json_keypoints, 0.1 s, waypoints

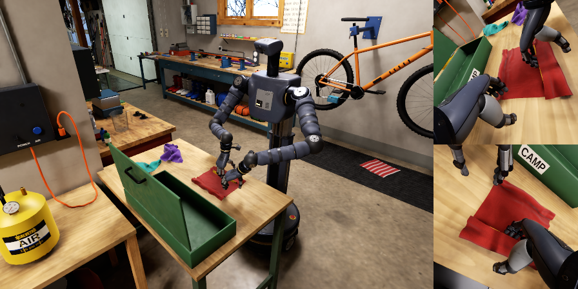R 431 11 38, -44 8 -89, 90 1 -44, 75, tips 15 2 125, 21 92 126, 4 92 125, -12 92 122, -27 90 109. L 538 150 66, -12 -2 -99, -50 87 4, 54, tips 15 -12 124, 21 -81 125, 4 -82 125, -13 -82 122, -28 -85 110. Base. Camera 1371 953 926, -59 -66 -46, -74 68 -2
{"right": {"points": [484.0, 1.9, 145.7, 388.6, 11.0, 59.2, 473.8, 11.9, 17.5], "thumb": [14.7, 2.0, 124.6], "index": [21.1, 91.7, 125.5], "middle": [4.0, 91.9, 125.2], "ring": [-12.4, 92.4, 121.6], "little": [-27.1, 90.3, 108.7]}, "left": {"points": [552.1, 152.4, 185.0, 519.8, 182.6, 67.4, 556.6, 118.2, 64.2], "thumb": [15.0, -12.2, 124.5], "index": [21.2, -81.2, 125.0], "middle": [3.8, -81.8, 125.3], "ring": [-12.7, -82.2, 121.8], "little": [-27.8, -84.7, 109.5]}, "base": [0.0, 0.0, 0.000]}

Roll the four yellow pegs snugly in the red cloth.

{"right": {"points": [484.4, 3.3, 145.6, 388.9, 11.6, 59.2, 473.9, 13.2, 17.5], "thumb": [14.7, 1.7, 124.6], "index": [21.1, 91.9, 125.5], "middle": [4.1, 91.2, 125.2], "little": [-27.7, 93.2, 107.7]}, "left": {"points": [561.8, 111.5, 170.6, 532.0, 150.3, 54.1, 556.4, 75.4, 49.6], "thumb": [15.0, -9.8, 124.5], "index": [21.2, -82.8, 125.0], "middle": [3.8, -83.6, 125.3], "ring": [-12.7, -84.0, 121.8], "little": [-27.7, -85.3, 109.5]}}
